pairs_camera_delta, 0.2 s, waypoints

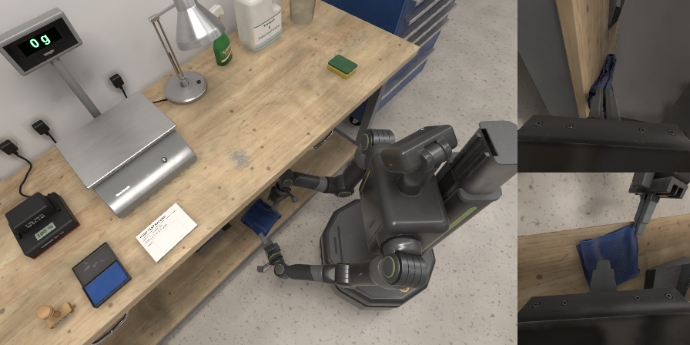R 77 172 1526, -22 72 65, -69 36 -63, 0. L 13 314 1534, -46 -62 63, -16 -64 -75, 2. Camera 1743, -8 -51 -85

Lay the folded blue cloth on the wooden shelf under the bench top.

R: position x=+0 y=+0 z=+0 rotation rx=+0.1 ry=+0.0 rz=+0.0 grip=+1 | L: position x=+0 y=-2 z=-5 rotation rx=-0.3 ry=+0.2 rz=+0.2 grip=-2
